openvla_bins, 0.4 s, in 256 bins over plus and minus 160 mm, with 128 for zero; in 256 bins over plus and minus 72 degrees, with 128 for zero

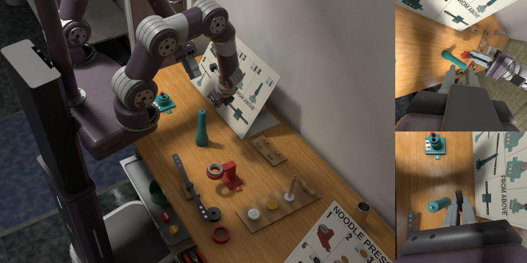R 72 -107 1675, -17 32 93, 79 -52 32, 12. L -9 -215 1695, 43 89 13, 44 -8 -90, 28. Base. Camera 2121, 0 -69 -72

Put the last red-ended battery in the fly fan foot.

93 94 142 151 122 142 1 128 128 128 128 128 128 77 128 128 128
